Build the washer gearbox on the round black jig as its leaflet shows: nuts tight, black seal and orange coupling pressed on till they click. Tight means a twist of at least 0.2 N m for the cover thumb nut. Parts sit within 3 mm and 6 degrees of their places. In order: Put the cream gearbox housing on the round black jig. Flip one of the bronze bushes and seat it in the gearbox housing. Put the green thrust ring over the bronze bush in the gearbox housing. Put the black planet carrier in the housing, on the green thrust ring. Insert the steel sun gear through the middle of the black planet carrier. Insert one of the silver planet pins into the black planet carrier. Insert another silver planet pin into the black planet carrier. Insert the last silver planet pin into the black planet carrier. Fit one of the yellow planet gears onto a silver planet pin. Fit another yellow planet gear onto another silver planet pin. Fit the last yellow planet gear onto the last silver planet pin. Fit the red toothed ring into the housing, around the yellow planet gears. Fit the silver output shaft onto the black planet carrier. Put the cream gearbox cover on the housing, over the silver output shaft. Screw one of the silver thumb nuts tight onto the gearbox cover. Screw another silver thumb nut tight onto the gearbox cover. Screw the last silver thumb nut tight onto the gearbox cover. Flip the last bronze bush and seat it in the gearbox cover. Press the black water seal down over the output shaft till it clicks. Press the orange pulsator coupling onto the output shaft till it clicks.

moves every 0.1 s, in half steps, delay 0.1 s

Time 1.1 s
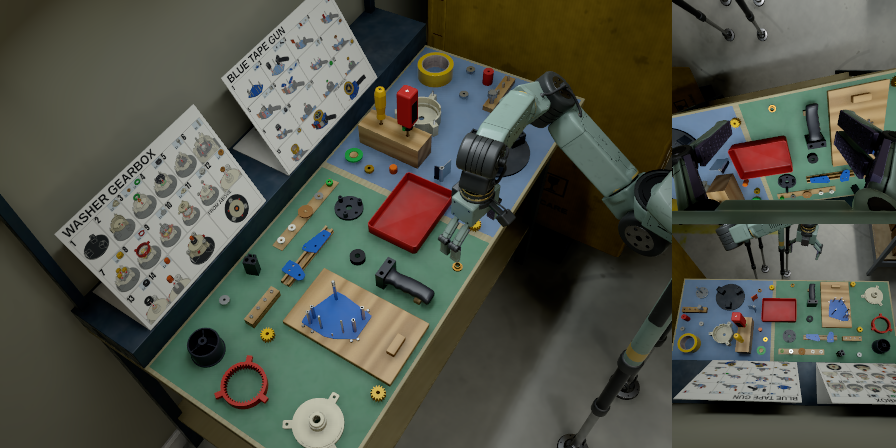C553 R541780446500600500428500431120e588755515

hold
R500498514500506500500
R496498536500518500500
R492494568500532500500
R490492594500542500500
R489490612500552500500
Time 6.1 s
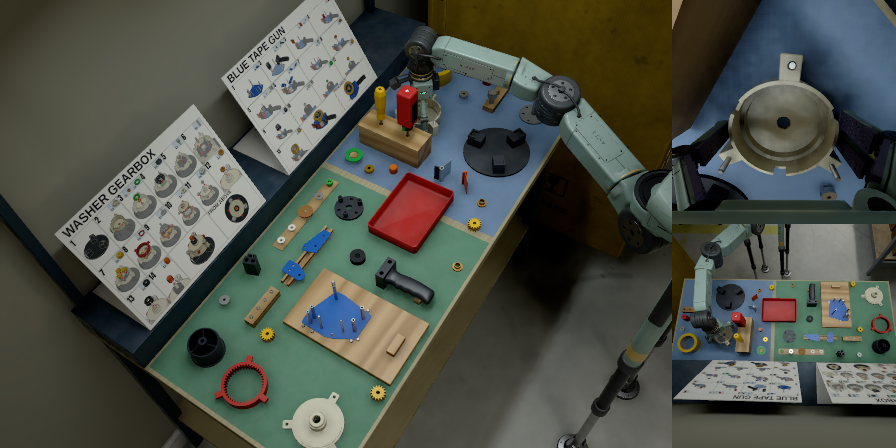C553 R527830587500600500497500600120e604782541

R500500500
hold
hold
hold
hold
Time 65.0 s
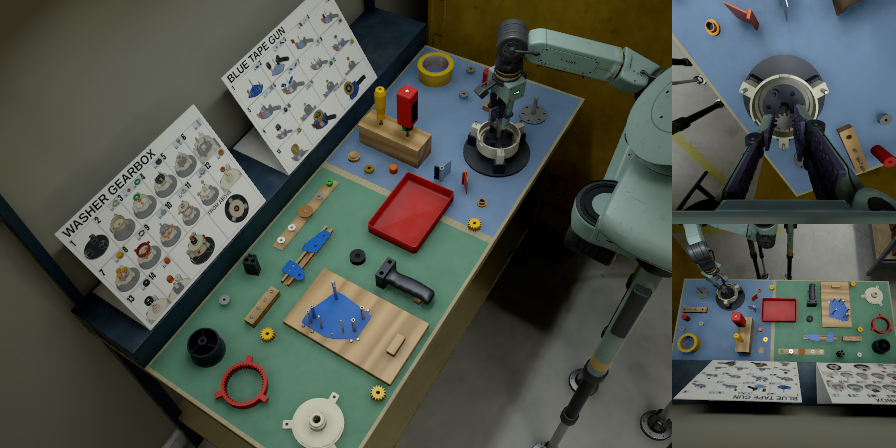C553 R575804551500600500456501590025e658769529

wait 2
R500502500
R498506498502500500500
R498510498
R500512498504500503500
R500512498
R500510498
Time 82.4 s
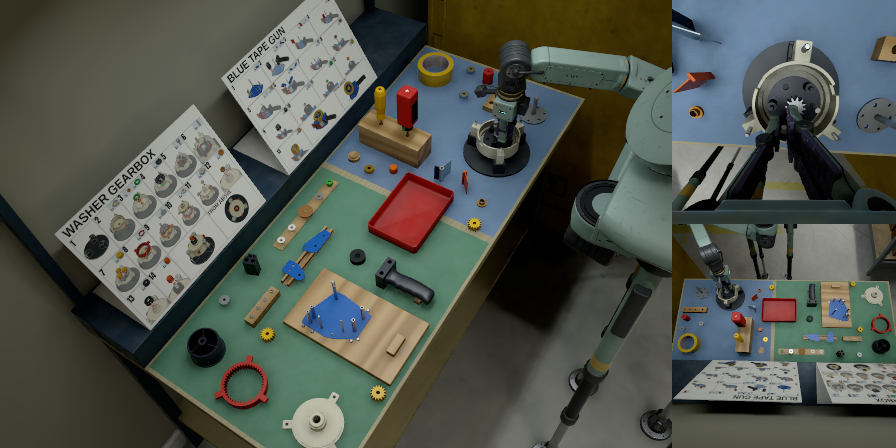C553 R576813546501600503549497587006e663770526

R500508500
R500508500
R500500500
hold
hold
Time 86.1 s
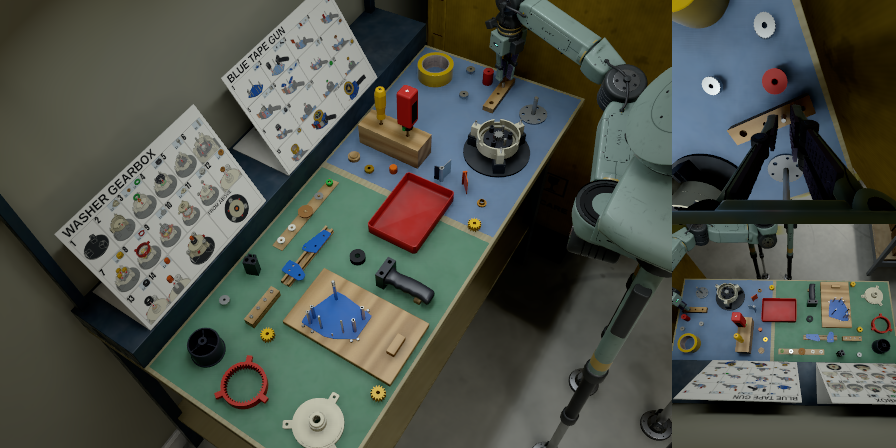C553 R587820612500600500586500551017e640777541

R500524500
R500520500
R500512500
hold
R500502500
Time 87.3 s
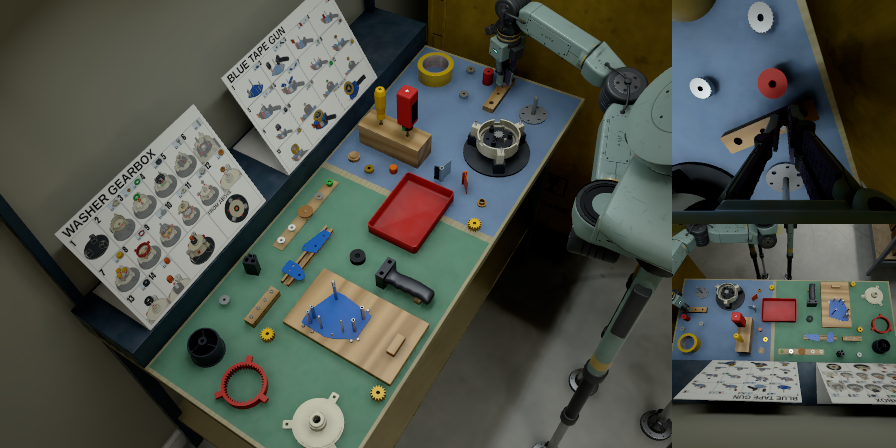C553 R587824612500600500586500551008e641779541

hold
hold
hold
R500496500
R500478498
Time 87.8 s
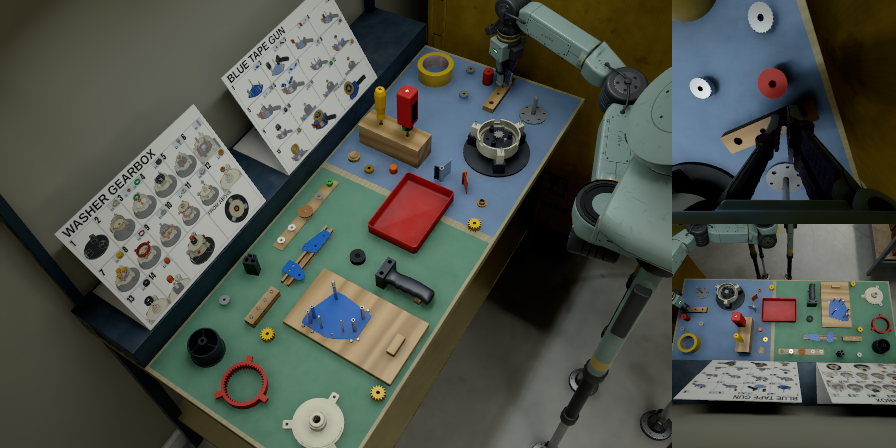C553 R587824612500600500586500551006e641779541

R497458491500506500500
R490446466500526500500
R480444438500548500500
R474450414500566500500
R470460405498574502500
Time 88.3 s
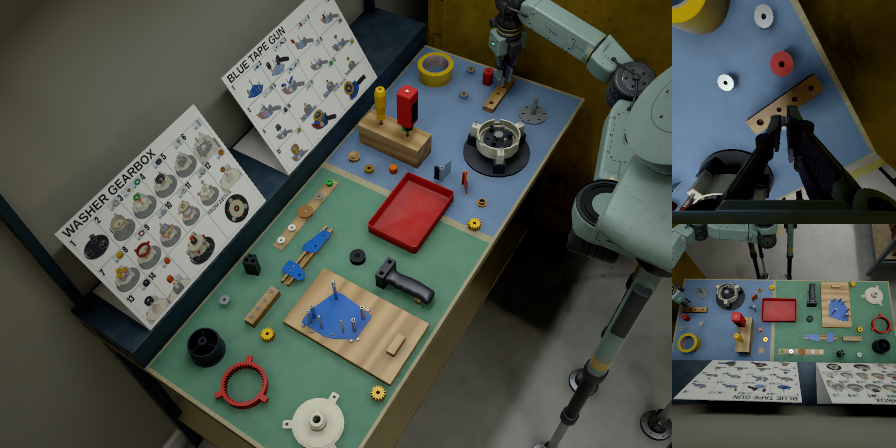C553 R584813602500600501596500528006e643773538

R470472402498574502500e532482477
R470476402498574502500e527496486
R470478403496576501500e520500489
R468478403496576501500e514498492
R468482401498576500500e512496492
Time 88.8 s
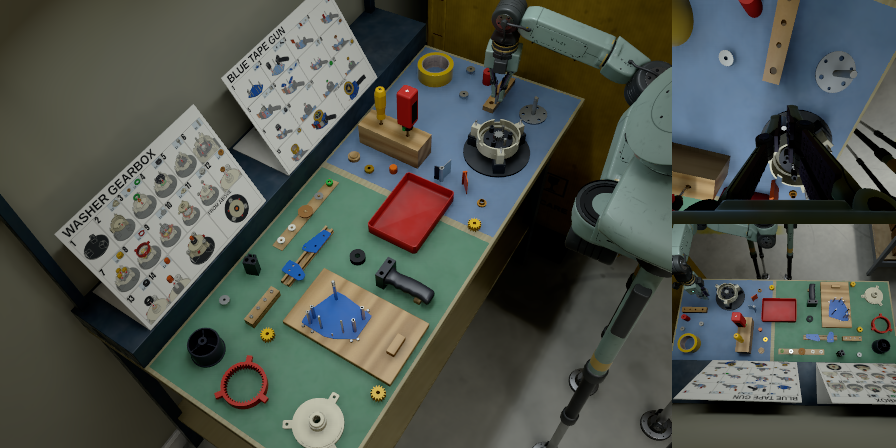C553 R576805576500600501592501460006e652767532

R470486402498576500500e507496495
R474500414498566500500e504504499
R478516429496554501500e504506501
R485526457498534502500e504506501
R493528481498514500500
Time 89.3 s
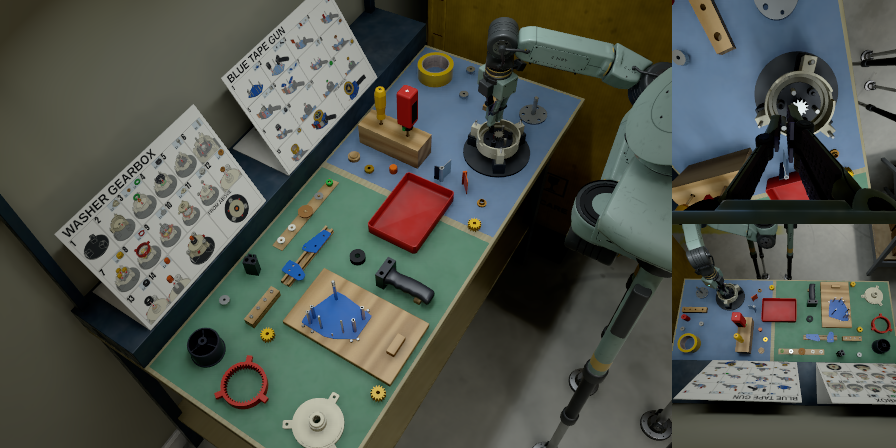C553 R570805554500600501554501416006e654767531

R499520496498504500500
hold
hold
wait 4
R500502498
R500506498500500498500
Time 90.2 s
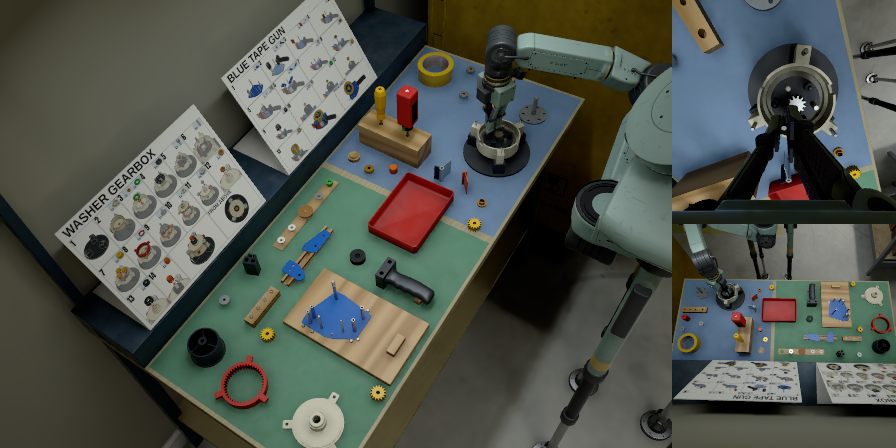C553 R569808553500600500551500414006e654768531

R502510498
R502510498498500498500
R502510498498500498500
R500508500
R500508500
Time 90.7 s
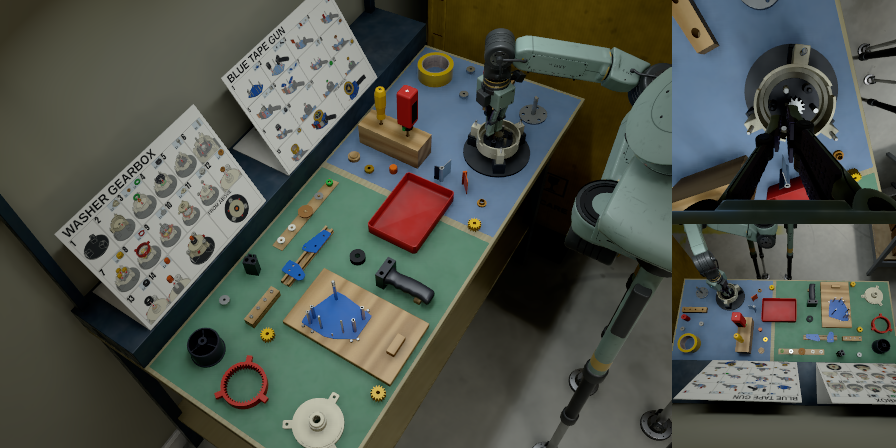C553 R570811553502600499551498414006e654768531

R500508500
R500510500
R500510500
R500500500
hold
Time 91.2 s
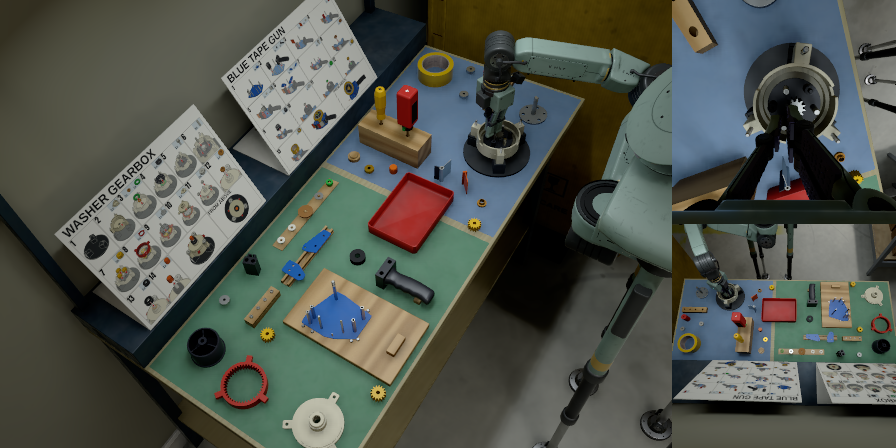C553 R570812553502600500551499414006e654769531

hold
hold
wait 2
R500496500
R500494500
R500494500
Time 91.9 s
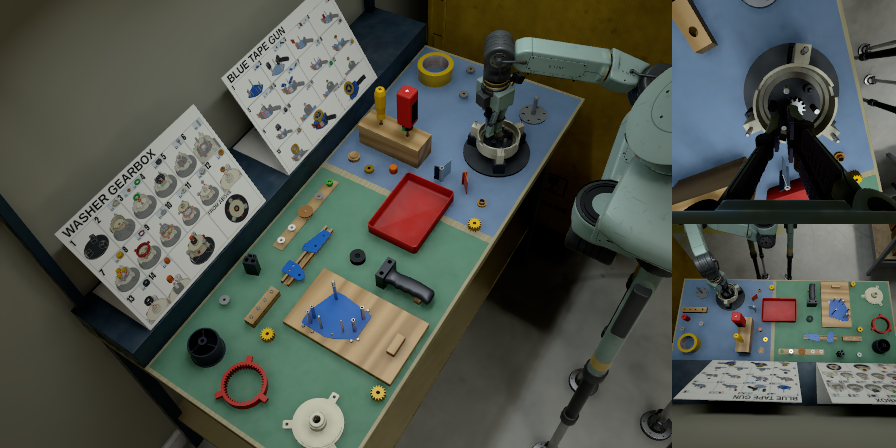C553 R570811553502600499551498414006e654769531

hold
hold
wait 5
R500500500500500502500
R500504500
R500508500
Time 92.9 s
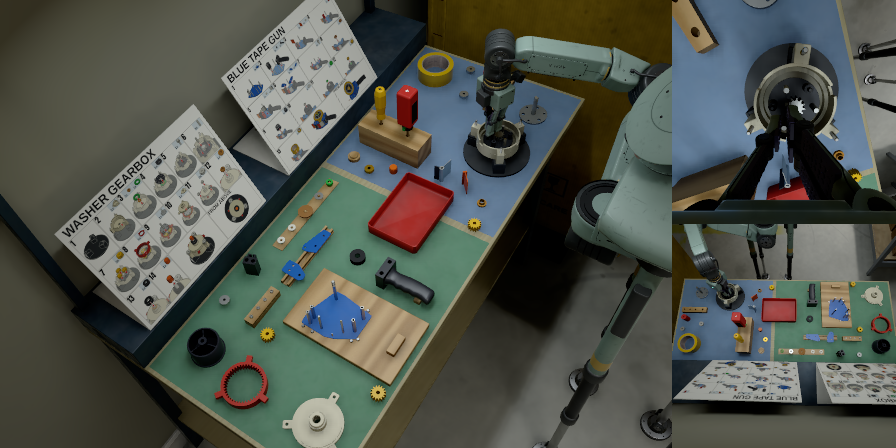C553 R570811553501600499551499414006e654768531

R500510500
R500512500
R500512500
R500500500
hold
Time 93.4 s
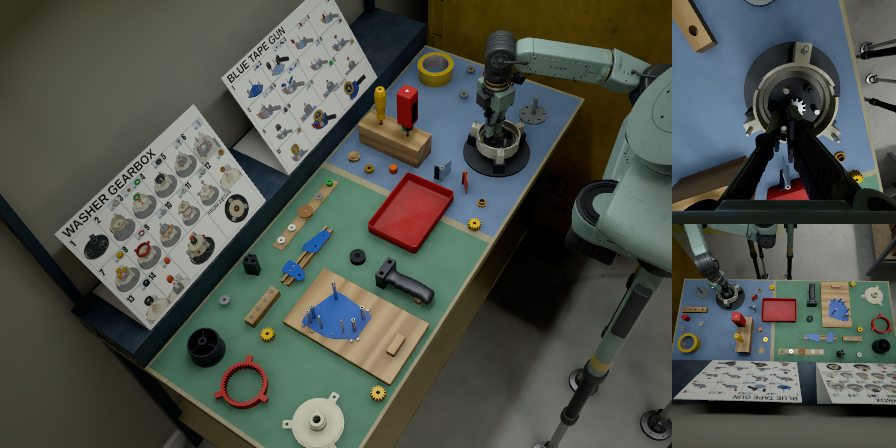C553 R570812553501600500551499414006e655769531

hold
hold
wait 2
R500498500
R500494500
hold
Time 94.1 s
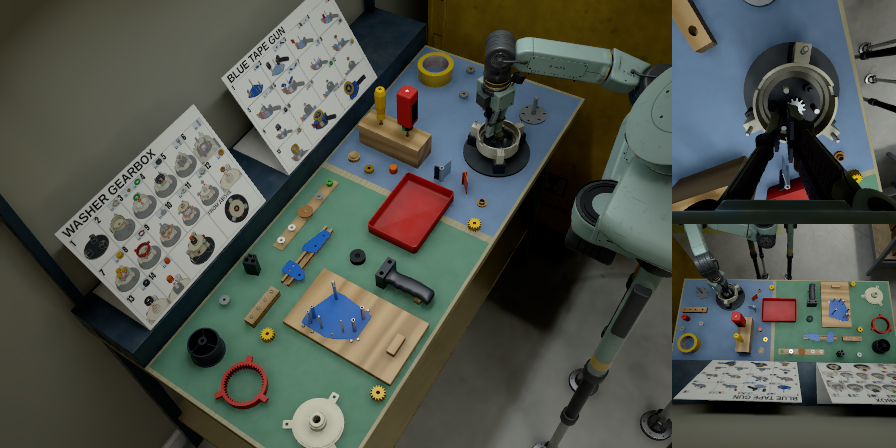C553 R570811552501600499551499414006e655769531

hold
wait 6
R500500500500500502500
R500502500499500504500
R500506500
R500510500
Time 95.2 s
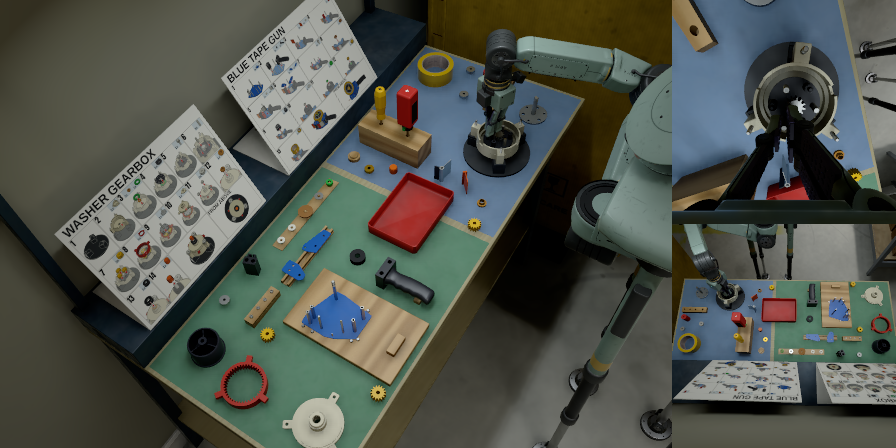C553 R570811552500600499551499414006e655769531

R500512500
R500512500
R500500500
hold
hold
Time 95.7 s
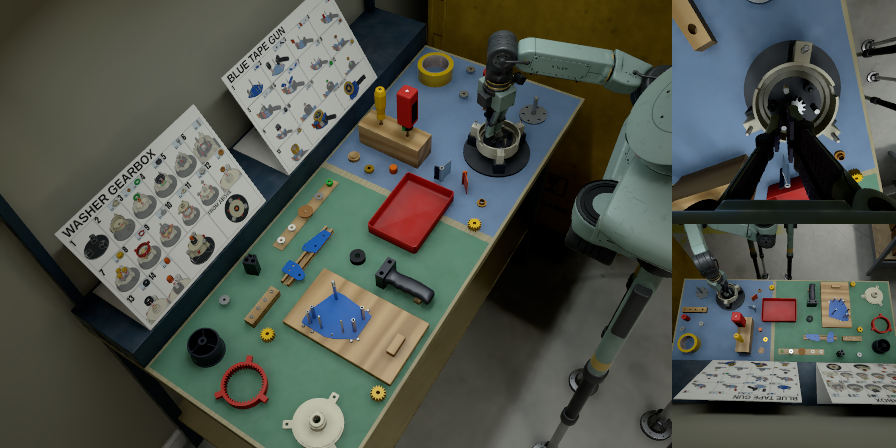C553 R570812552499600499551500414006e656769531

hold
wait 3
R500502500
R500504500
hold
hold
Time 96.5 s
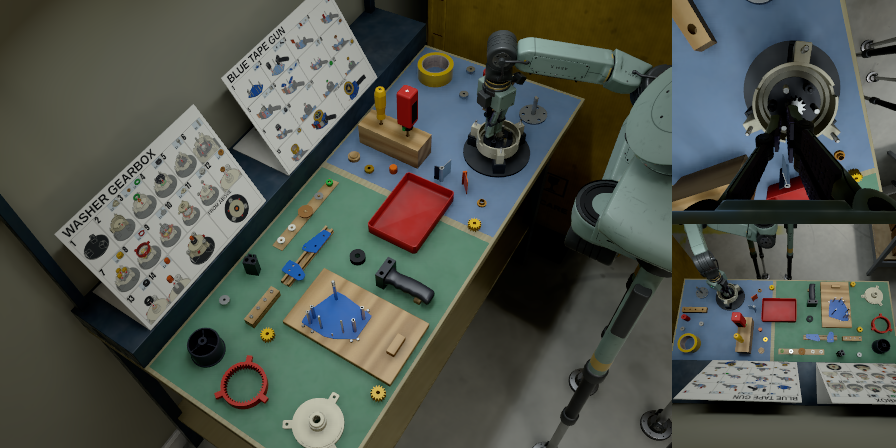C553 R570812552499600499551500414006e655769531

R500506500
hold
R500504500
R500504502
R502504502
R502506500
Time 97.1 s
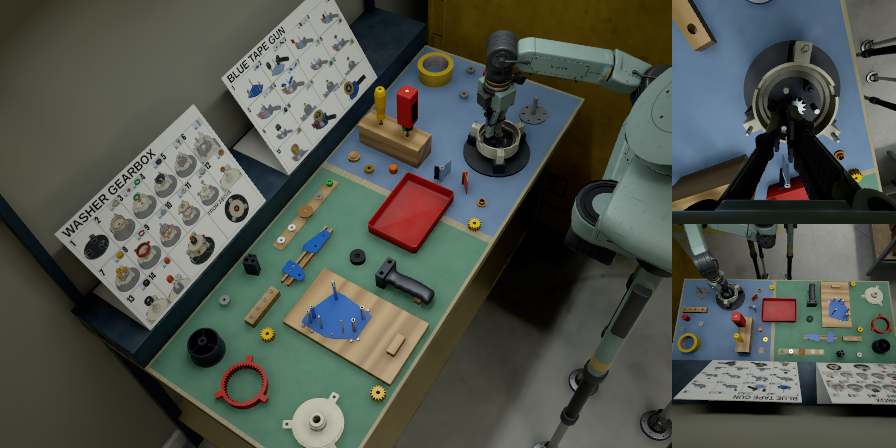C553 R570812552499600499551499414006e655769531

R502506498
R500504498
hold
R498504498
R496506497
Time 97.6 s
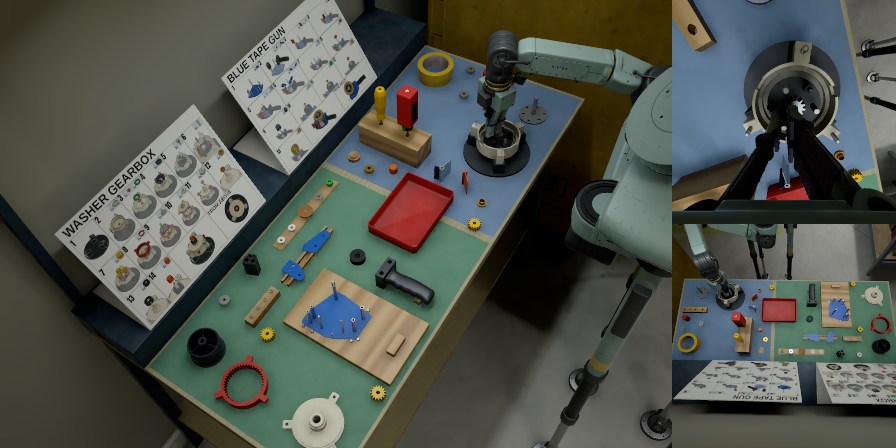C553 R570812552499600499551500414006e656769531

R496506499
R497504504
R500504500
R502504498
hold
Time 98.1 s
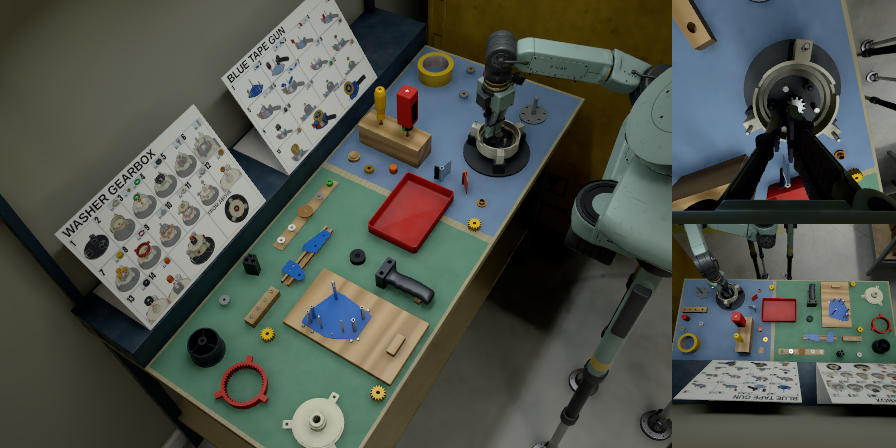C553 R569812552499600499551500414006e655769531

hold
R500506500
R502506502
hold
hold
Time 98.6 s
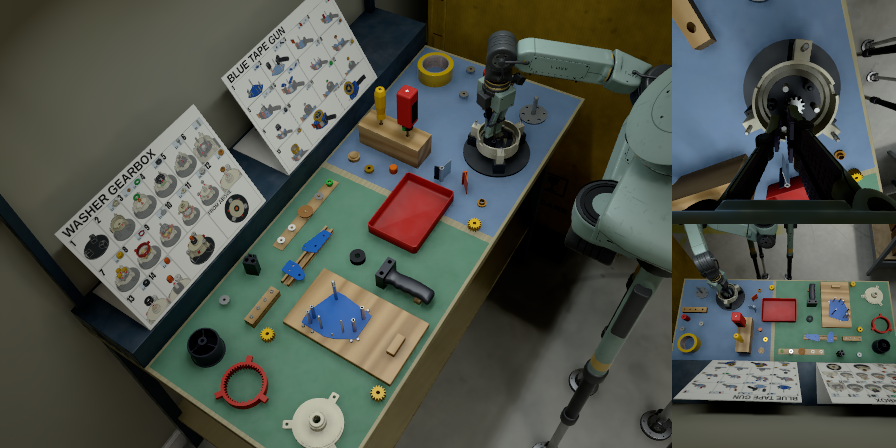C553 R569812552499600499551500414006e655769531

R500504500
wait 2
R502506502
R503506505
hold
R505504505
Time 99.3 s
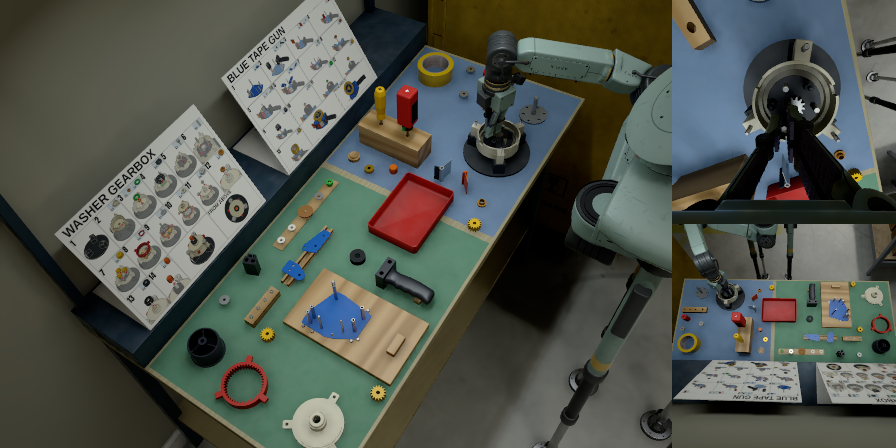C553 R569812552499600499551499414006e655769531

R505504505
R506506503
R506506499
R505506497
R501504496
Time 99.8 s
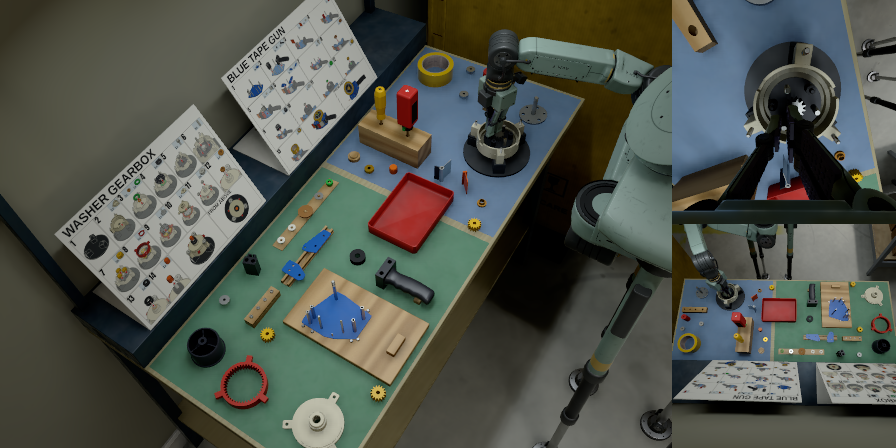C553 R570812553499600499551500414006e656770530

R501504494
R499506494
hold
R497504495
R495504495
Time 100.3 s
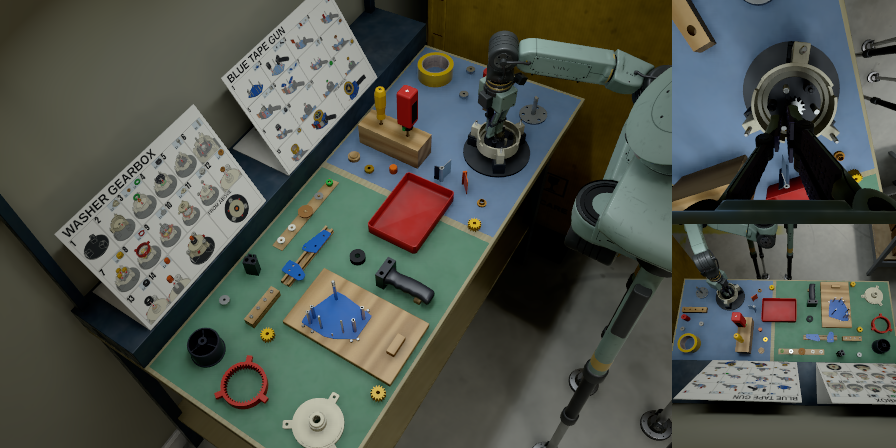C553 R570812552499600500551500414006e656769530

R494506497
R496504501
R500504500
hold
R502506498
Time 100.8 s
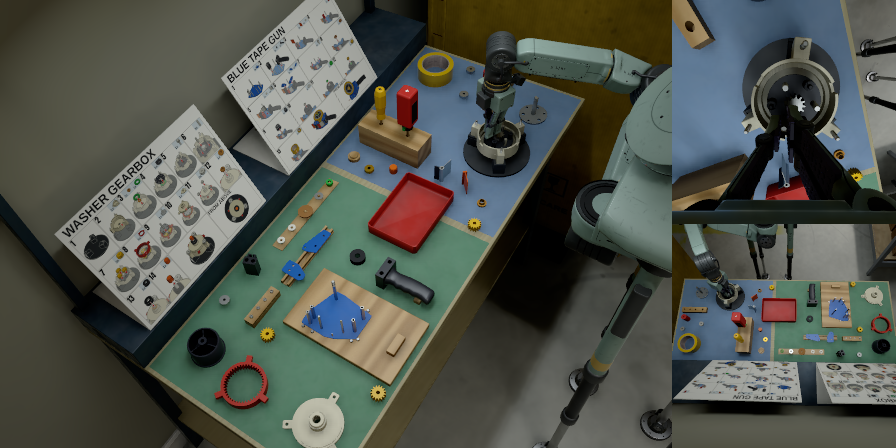C553 R569812552499600499551499414007e655769531

hold
R502506500
hold
hold
R500504500
hold
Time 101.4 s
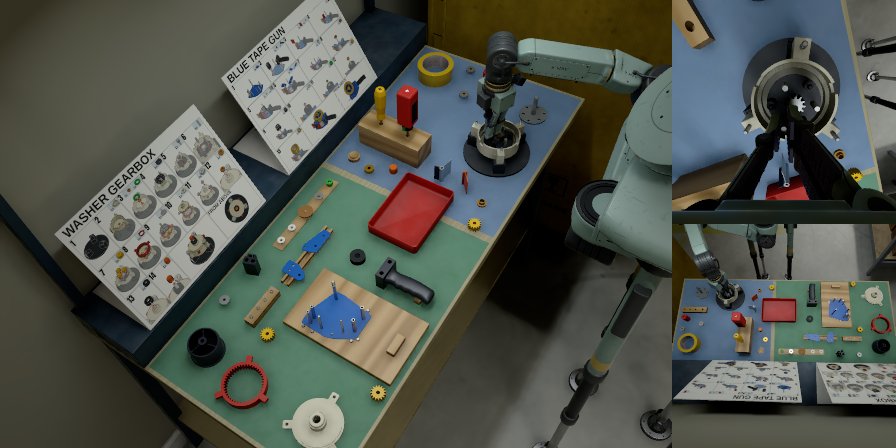C553 R569812552499600499551500414007e656769531

R500506502
R501506504
R501504506
R499506508
R501506506
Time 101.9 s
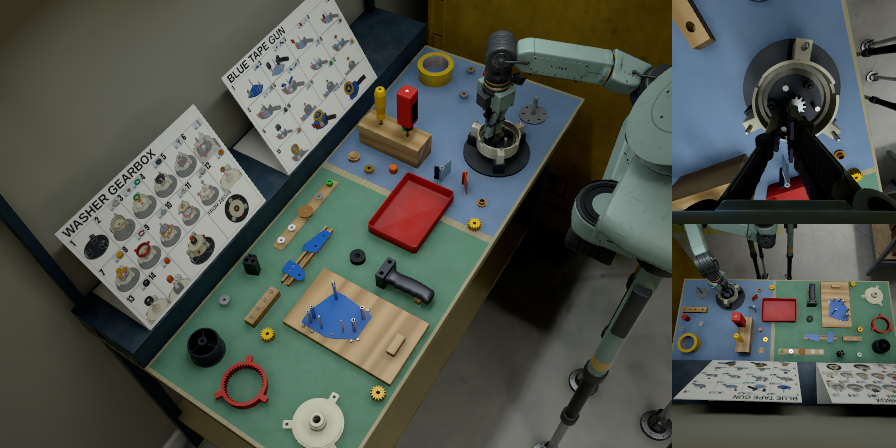C553 R569812552499600499551499414007e655769531

R501504504
R502504500
hold
hold
hold
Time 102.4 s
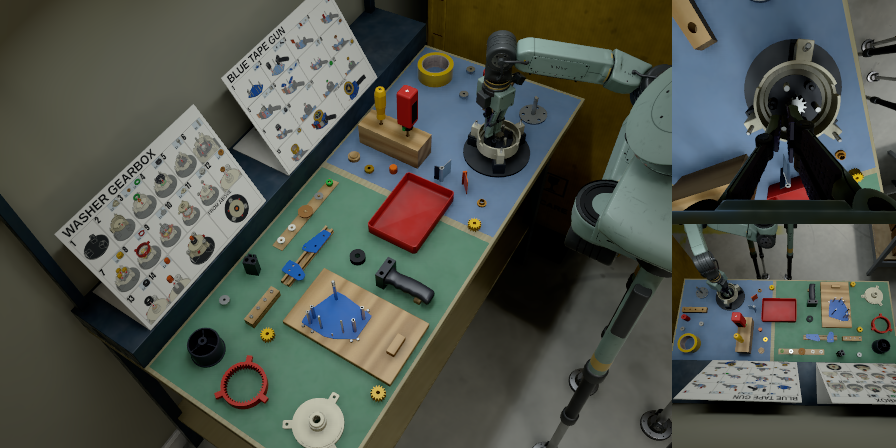C553 R569812553499600499551500414007e655769531

hold
R502506502
R504506503
R506504503
R508504503
R508506503
R506506501
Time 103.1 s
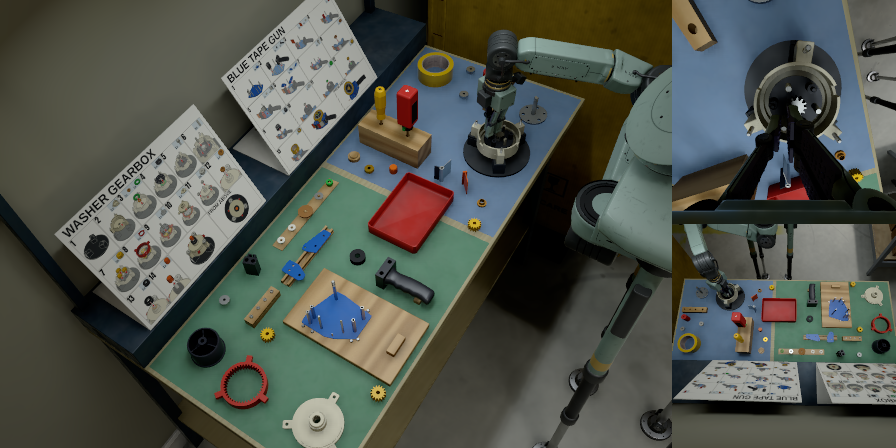C553 R570812553499600499551500414007e656769531

R504506499
R505506497
R505504495
R503504496
R501506496
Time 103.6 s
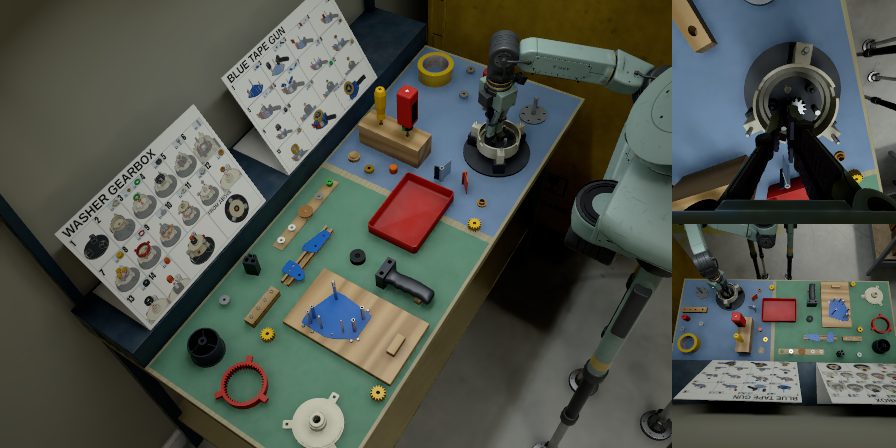C553 R570812553498600499551500414007e657769530

R499506496
R497504495498500498500
hold
R496506499
R498506502
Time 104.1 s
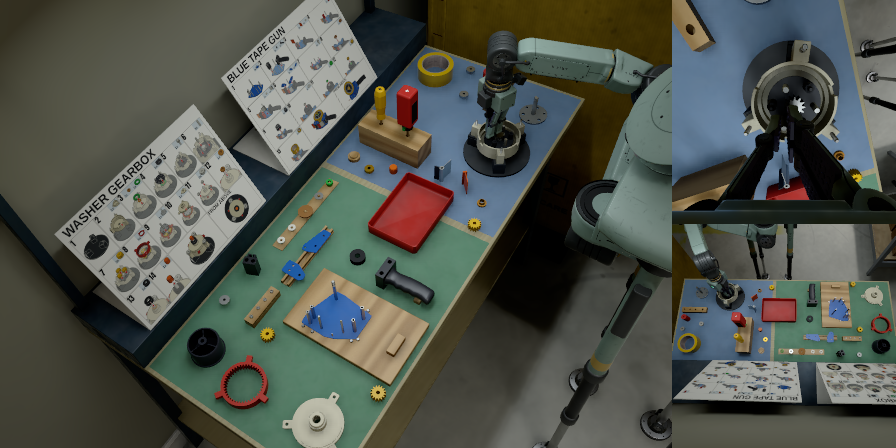C553 R570812552500600499551499414007e656769530

R499504504
R500504502500504500500
R500504502
R499504504500498500500
R502506502500494500500
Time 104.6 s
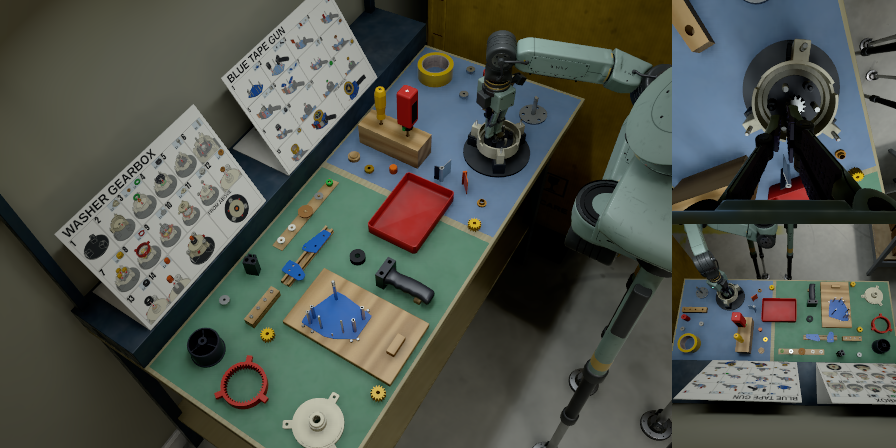C553 R569812552500600499550499413007e655769531

R502504502500494500500
R502504500500498500500
R502506500500504498500
R502506500500508498500
R502504500500504498500
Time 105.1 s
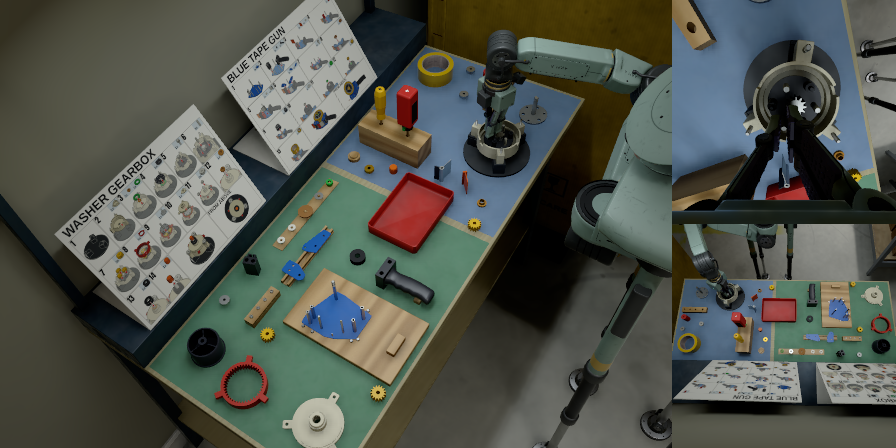C553 R570812552499600499551499414007e655769531

R502504498500496500500
R502504498500492500500
hold
R500506500500504498500
R498506498500508498500
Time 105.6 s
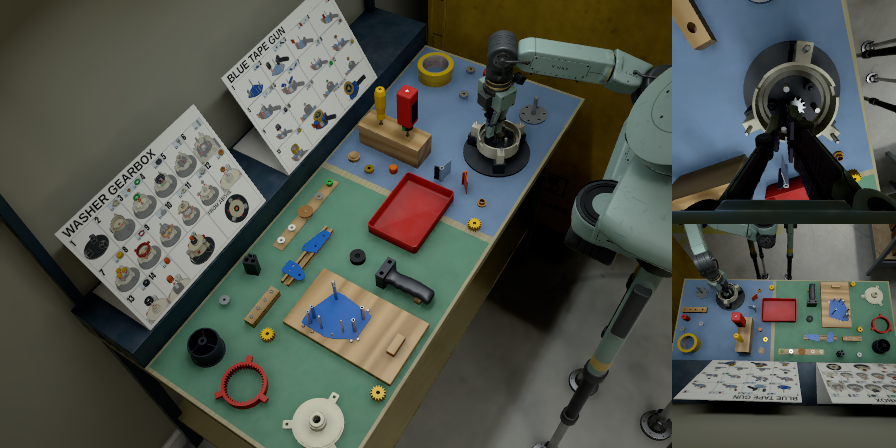C553 R570812552499600499552499415007e656769531

R498504500
R500504500500496500500
R500504500500492500500
R498504502
R498506502498502500500
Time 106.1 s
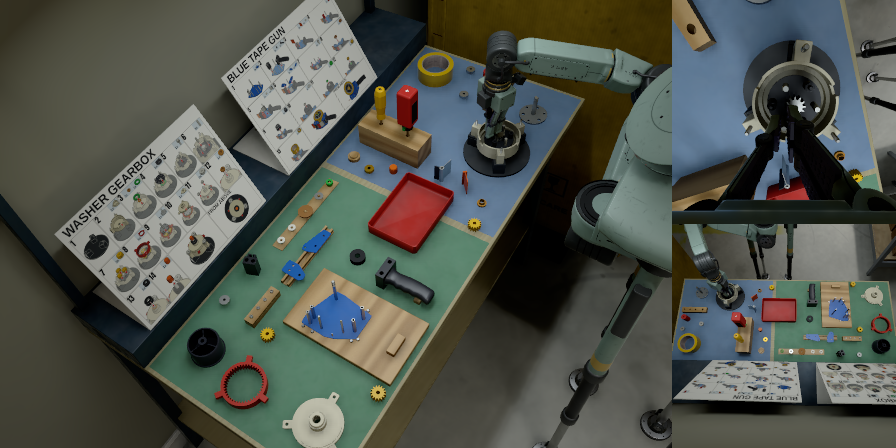C553 R570812552500600499552500414007e655769530

R499504504500506500500
hold
R502506502500500500500
R504504501500494500500
R504504501500494500500
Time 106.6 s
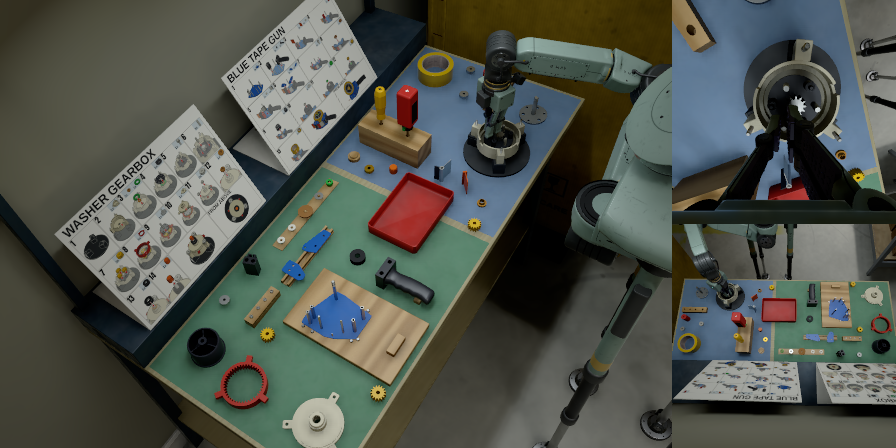C553 R569812553500600499550499414007e655769531

R504506501500500498500
R504504501500506498500
R504504499500506498500
R504506499500500498500
R505504497500494498500
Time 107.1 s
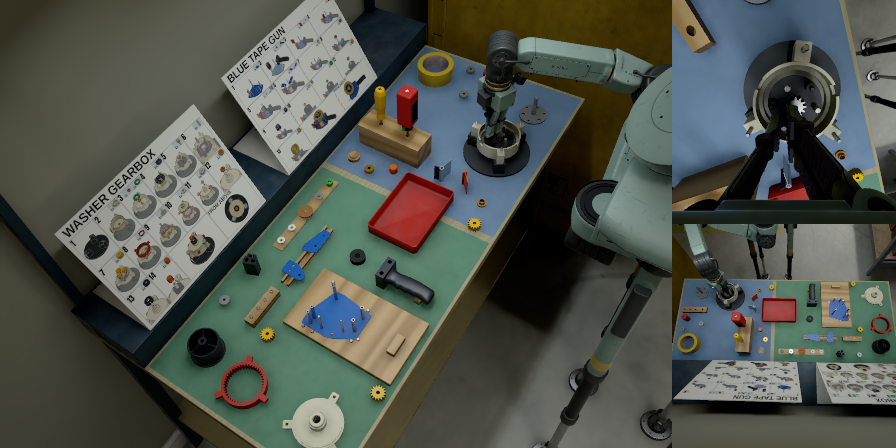C553 R570812553499600499550500413007e656769530

R503504496498494498500
R501506496498498498500
R500506498498504498500
R498504498500506498500
R498504500
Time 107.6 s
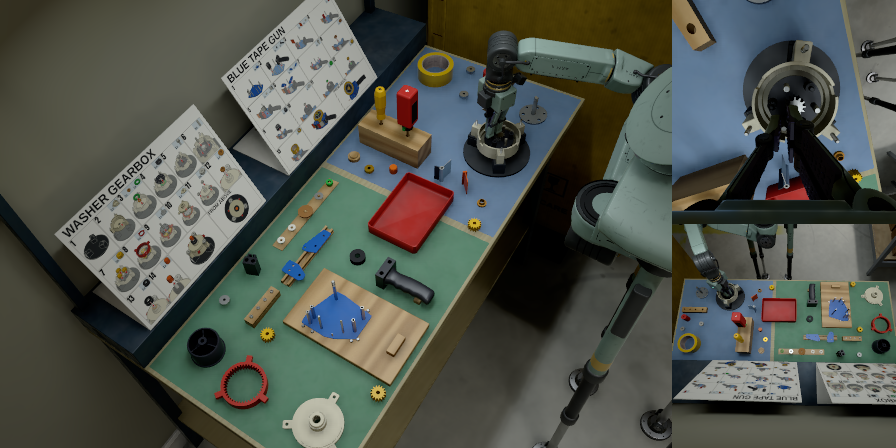C553 R570812552499600499551500414007e656769530

R496506499498496500500
R498504502498492502500
R497504504
R498504502500500500500
R500504500
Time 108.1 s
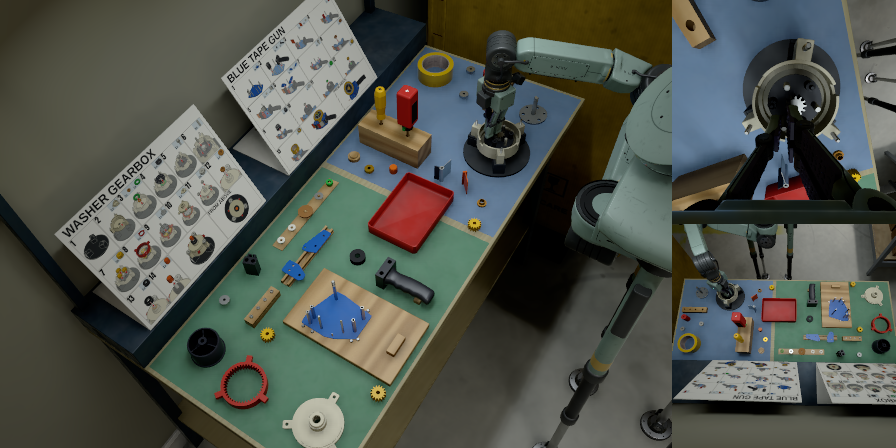C553 R569812552499600498552499415007e655769531

hold
hold
R500506500
R502506502500504500500
R504504503500506500500
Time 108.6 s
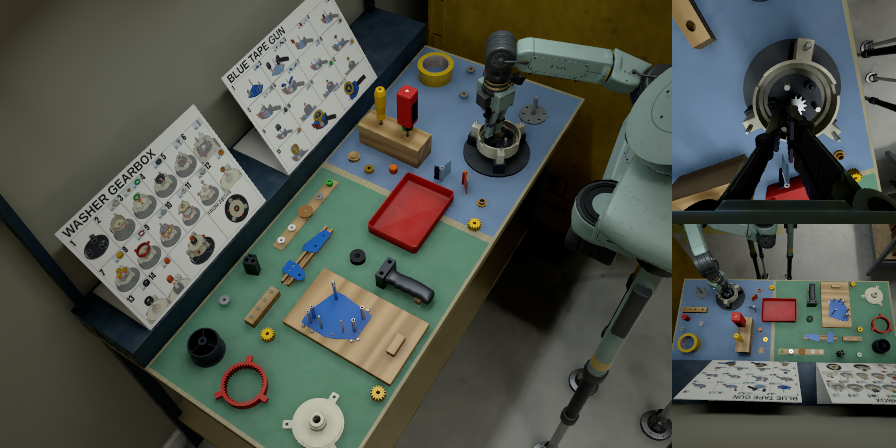C553 R569812552499600499552499415007e655769531

R503504505
R503504505500498498500
R503506505502492498500
R506506503
R506504501500502498500
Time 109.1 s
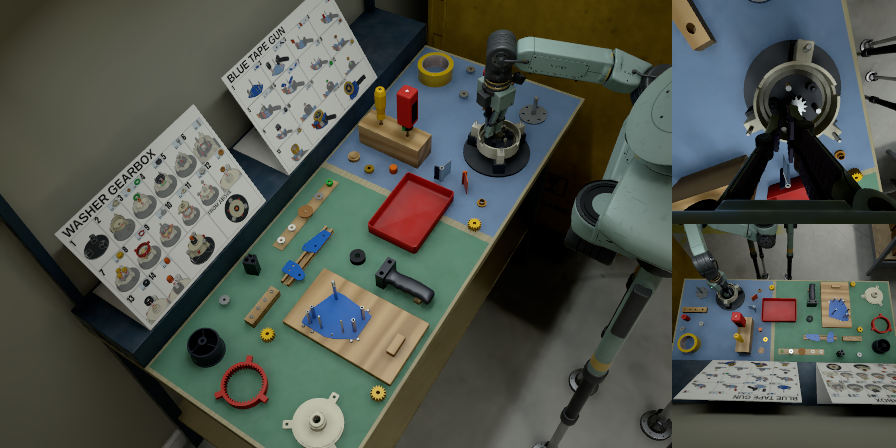C553 R569812553499600498552499415007e655769531

R506504501500508498500
R506506501
R506506499500498498500
R505504497500494498500
R503504494498494498500
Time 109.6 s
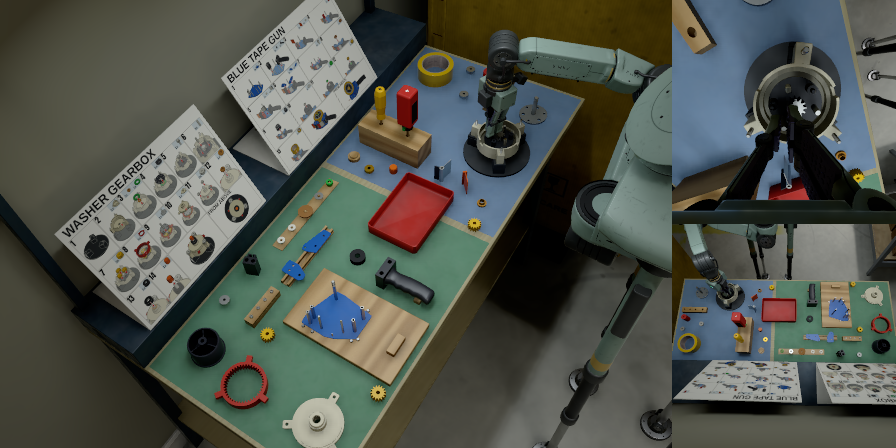C553 R570812553499600499550500414007e656769530

R501506494498500498500
R501506496498506498500
R501504496
R499504496
R499506496500494498500
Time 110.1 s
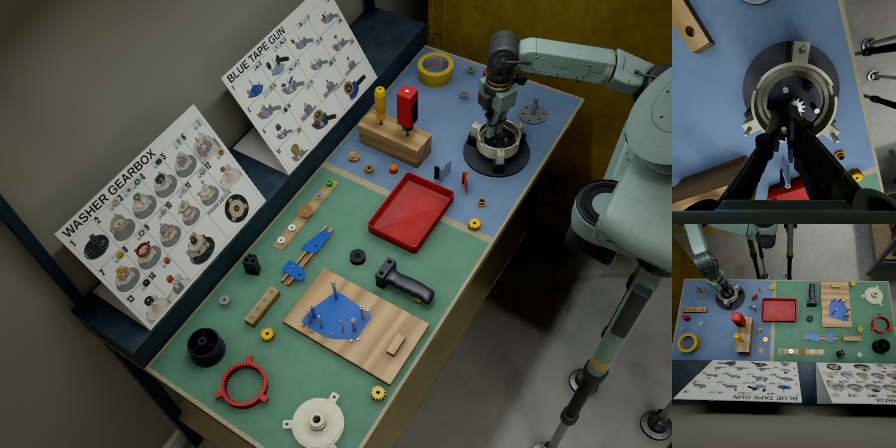C553 R570812552499600499550500413007e656768530

R496504497500492500500
R496504499498498500500
R496506501498504500500
R496504501500506500500
R497504504
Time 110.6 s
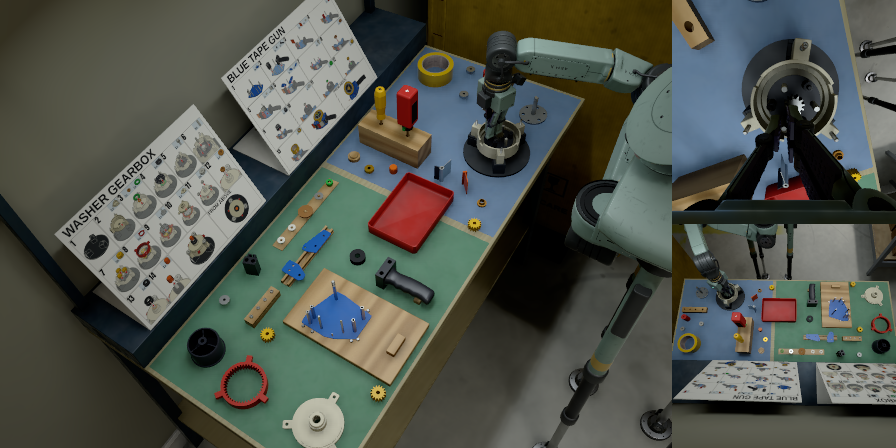C553 R569812552500600498551499414007e655768530

R500504502
hold
R502506500
hold
hold
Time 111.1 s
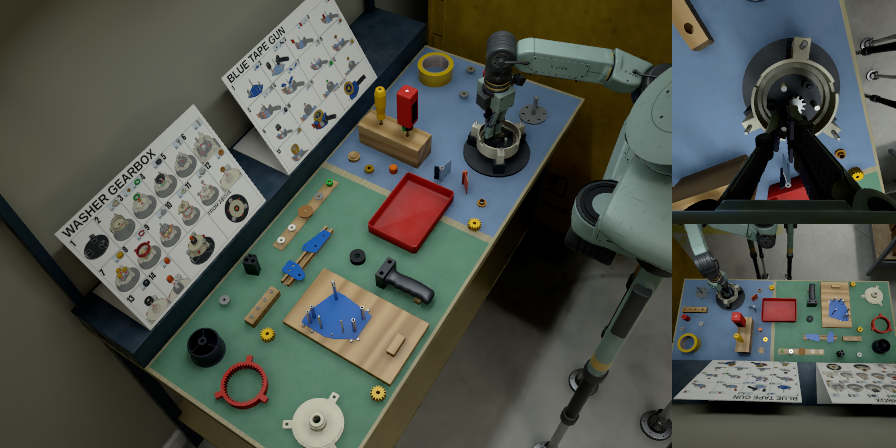C553 R569812552499600499550499413007e655768530

R499504504500496498500
R501504504500492498500
R501504506500496500500
R503506505500504500500
R503506505500508498500
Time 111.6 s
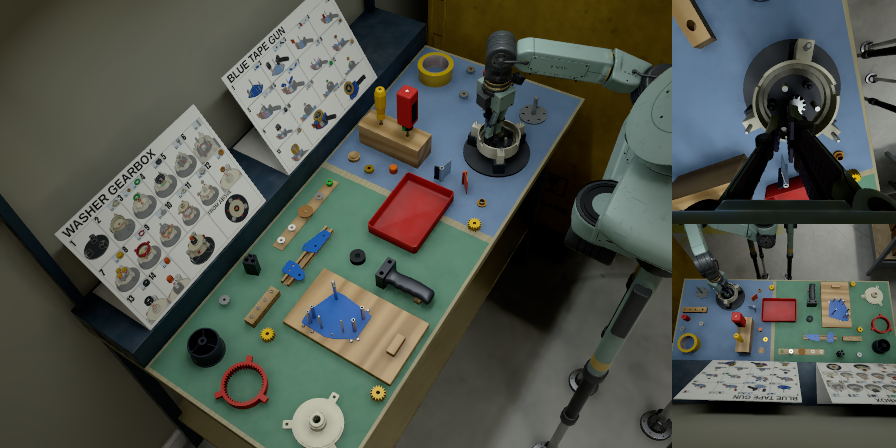C553 R569812552499600498552499415007e655768530

R504504503500504498500
R502504500500496498500
R504504501502492500500
R502506498
R502506498500502498500
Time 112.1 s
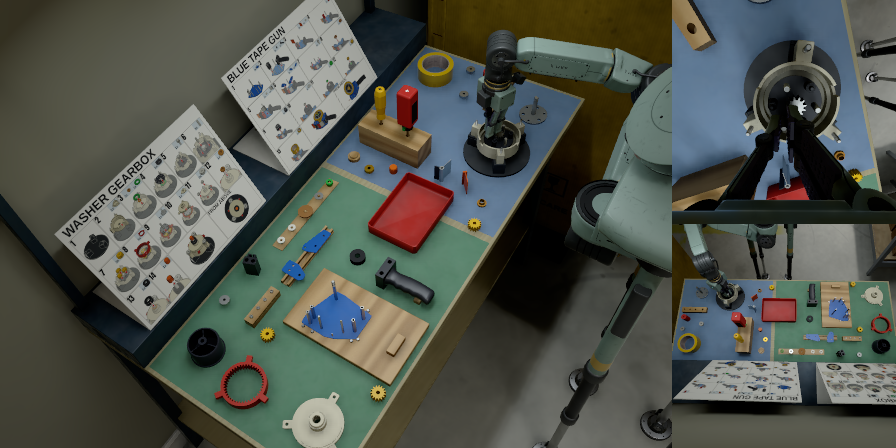C553 R570812553499600499552500415007e656768530

R502504500498508498500
R502504498
R500504498500500500500
R500506498500494498500
R500504500500492498500
